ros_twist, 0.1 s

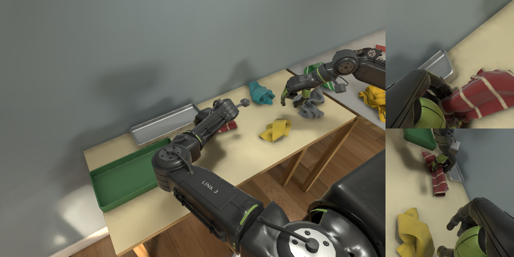R 450 -256 920, 7 0 -100, 66 75 5, 17, tips 15 24 124, 15 69 125, 7 43 74, -10 40 66, -21 39 59. L 585 21 811, 2 0 -100, -100 -2 -2, 26, tips 16 -27 124, 21 -68 125, 4 -69 124, -13 -65 122, -28 -67 109. Base. Camera 53 390 1515, 59 -32 -74, -50 -87 -2

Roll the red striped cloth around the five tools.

right_twist: {linear: {x: 0.000, y: 0.000, z: 0.000}, angular: {x: 0.00, y: 0.00, z: 0.00}}
right_gripper: {position: 0.017}
right_thumb: {thumb_x: 0.000, thumb_y: 0.000, thumb_z: 0.000}
right_index: {index_x: 0.000, index_y: 0.000, index_z: 0.000}
right_middle: {middle_x: 0.000, middle_y: 0.000, middle_z: 0.000}
right_ring: {ring_x: 0.000, ring_y: 0.000, ring_z: 0.000}
right_little: {little_x: 0.000, little_y: 0.000, little_z: 0.000}
left_twist: {linear: {x: 0.013, y: 0.001, z: 0.002}, angular: {x: -0.01, y: -0.03, z: 0.00}}
left_gripper: {position: 0.011}
left_thumb: {thumb_x: 0.000, thumb_y: 0.000, thumb_z: 0.000}
left_index: {index_x: 0.000, index_y: 0.011, index_z: 0.005}
left_middle: {middle_x: 0.000, middle_y: 0.010, middle_z: 0.000}
left_ring: {ring_x: 0.000, ring_y: 0.000, ring_z: 0.000}
left_little: {little_x: -0.001, little_y: 0.010, little_z: 0.000}
cmd_vel: {linear: {x: 0.000, y: 0.000}, angular: {z: 0.00}}
